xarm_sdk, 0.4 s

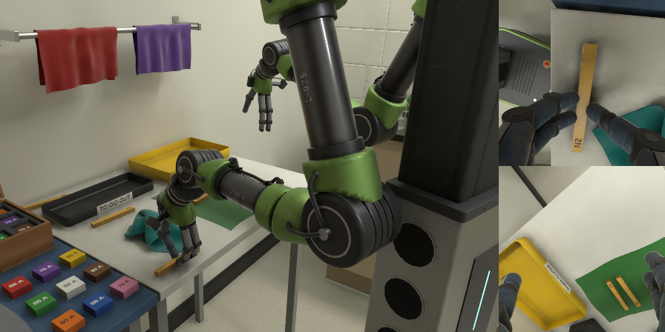R 642 -184 202, 16 6 -98, -97 20 -15, 126, tips 0 -75 146, 12 74 147, -12 74 147. L 335 257 23, 0 0 -100, 95 31 0, 8, tips 0 13 145, 12 -11 147, -12 -12 146. Base. Camera -380 614 549, 74 -56 -37, -60 -80 2
right.set_servo_cartesian([642.2, -184.0, 202.0, -171.4, 5.1, -101.0])
right.set_gripper_position(850)
right.move_thumb(0.0, -74.9, 145.6)
right.move_index(11.5, 73.7, 146.7)
right.move_middle(-11.5, 73.7, 146.7)
left.set_servo_cartesian([335.4, 257.3, 22.9, -179.9, 0.1, 107.8])
left.set_gripper_position(52)
left.move_thumb(0.0, 13.1, 144.8)
left.move_index(11.5, -11.4, 146.6)
left.move_middle(-11.5, -12.0, 146.4)
base.move(0.0, 0.0, 0.0)

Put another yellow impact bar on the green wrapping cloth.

right.set_servo_cartesian([642.1, -184.0, 202.0, -171.4, 5.1, -101.0])
right.move_thumb(0.0, -74.8, 145.6)
right.move_index(11.5, 73.6, 146.8)
right.move_middle(-11.5, 73.6, 146.8)
left.set_servo_cartesian([337.1, 254.5, 59.4, -180.0, 0.1, 107.8])
left.set_gripper_position(0)
left.move_thumb(0.0, 3.9, 140.9)
left.move_index(11.5, -3.3, 143.5)
left.move_middle(-11.5, -4.8, 143.1)
